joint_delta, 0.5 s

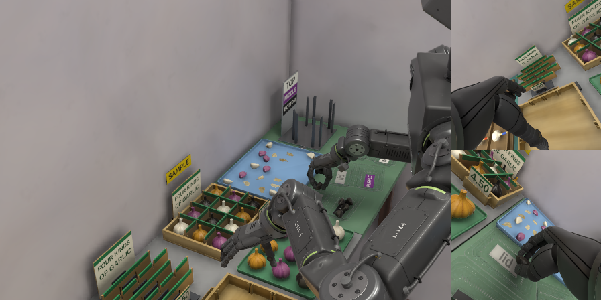R joints -33 17 13 126 7 -59 21, 325 -340 51, 1 -2 -100, 95 -32 2, 13, tips 13 25 105, 20 50 106, 6 52 106, -8 35 50, -18 34 46. L joints 56 60 -78 133 30 -78 76, 436 181 198, 0 0 -100, -100 0 0, 81, tips 13 10 103, 18 -89 104, 3 -90 105, -11 -90 102, -24 -88 86. Torso joints 830. Base. Camera 264 1099 1033, 20 -83 -52, -98 -22 -3

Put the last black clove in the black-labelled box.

R376555433521548635416501t500499500i500501500m500501500r500500500l500500500 L500499500499500500500500
